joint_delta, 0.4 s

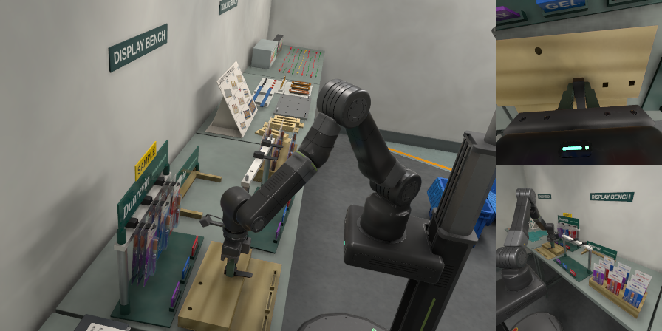R joints -45 53 79 0 49 43, 498 341 51, 0 0 -100, 3 -100 0, 20. Torso joints 524. Base. Camera 333 1250 880, 14 -87 -47, -97 -21 10

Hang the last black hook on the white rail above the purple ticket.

R500479497501526499480 B500500500
